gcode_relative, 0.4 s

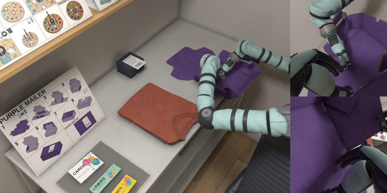R 558 -116 21, 34 -1 -94, 2 100 0, 60, tips 13 4 105, 18 76 105, 3 77 105. L 524 22 118, 7 -7 -100, -23 97 -8, 31, tips 13 -19 104, 18 -62 105, 4 -64 105. Base. Camera -23 1058 1140, 49 -48 -72, -70 -71 0

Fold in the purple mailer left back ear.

T1 G91 G1 X-0.3 Y0.5 Z-13.9 A-0.1 B0.0 C0.9 S63.7
T1 M100 (thumb) -0.5 -3.5 0.0
T1 M100 (index) 0.0 1.7 0.0
T1 M100 (middle) 0.0 0.9 0.0
T2 G91 G1 X64.3 Y4.8 Z-17.9 A-3.1 B2.2 C-3.3 S34.0
T2 M100 (thumb) -0.5 3.8 0.5
T2 M100 (index) 0.0 -1.8 1.0
